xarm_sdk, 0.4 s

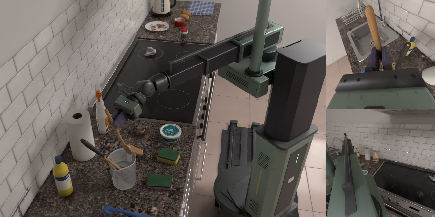R -51 933 364, -25 90 -34, 96 27 0, 11. Base. Camera -1032 1391 1206, 66 -46 -59, -58 -82 -1
arm.set_servo_cartesian([-50.8, 932.5, 364.4, 179.9, -69.8, 105.6])
arm.set_gripper_position(99)
base.move(0.0, 0.0, 0.0)

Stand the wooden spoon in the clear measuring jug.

arm.set_servo_cartesian([-50.5, 932.9, 334.8, 179.9, -69.8, 105.6])
arm.set_gripper_position(1)
base.move(-0.1, 0.1, 0.0)
